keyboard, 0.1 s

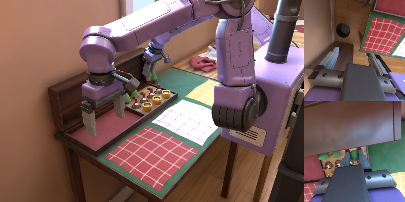R -17 568 1247, -27 94 20, 61 0 79, 29. L -120 425 611, 0 100 0, 61 0 79, 94. Base. Camera 692, 0 51 86, 100 0 0

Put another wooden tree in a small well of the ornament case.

R> a5 f7 s5 x2
